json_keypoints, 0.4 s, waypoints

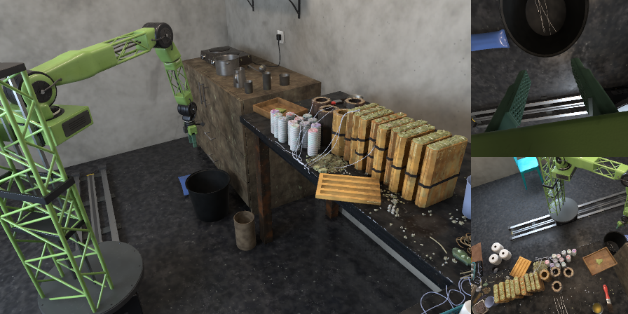R 854 -209 568, 0 -1 -100, -72 -70 0, 61. Base. Camera -859 -1143 1524, 82 31 -49, 31 -95 -8
{"arm": {"points": [853.7, -207.9, 688.1, 882.3, -180.4, 567.9, 824.7, -236.7, 568.3]}, "base": [0.0, 0.0, 0.000]}

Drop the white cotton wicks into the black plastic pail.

{"arm": {"points": [838.4, -191.8, 748.8, 867.0, -164.3, 628.6, 809.4, -220.6, 629.0]}, "base": [-0.1, -0.1, 0.000]}
